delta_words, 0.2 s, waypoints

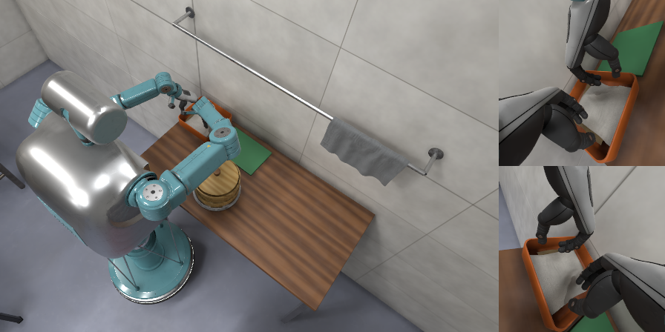R -119 1277 960, -2 99 -12, 20 12 97, 29, tips 15 25 124, 21 69 125, 4 69 125. L -209 1277 1022, -11 99 -5, -89 -12 -44, 28, tips 14 -25 124, 21 -69 125, 4 -69 125. Base. Camera 1372, 5 87 50, 100 -6 0

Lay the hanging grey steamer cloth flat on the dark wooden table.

R up 17 away 1 tipaway 1 open 3t500498500i500500500m500500500 L right 1 up 17 tipright 1 open 4t501502500i500500500m500500500 B499500500
